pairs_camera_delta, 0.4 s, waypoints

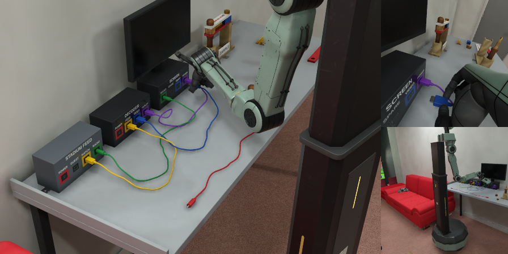R 24 -147 2042, -32 64 70, 56 -46 69, 6, tips 22 38 128, 25 71 131, 8 54 76, -13 52 67. Base. Camera 1073, 0 -83 -56

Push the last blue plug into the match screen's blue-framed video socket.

position x=-24 y=+9 z=+25 rotation rx=+0.0 ry=-2.8 rz=-1.3 grip=-6 thumb thumb_x=+1 thumb_y=+14 thumb_z=-6 index index_x=+2 index_y=-15 index_z=-8 middle middle_x=+0 middle_y=+0 middle_z=+0 ring ring_x=+0 ring_y=+0 ring_z=+0 | base forward=+0 left=+0 turn_left=+0.0
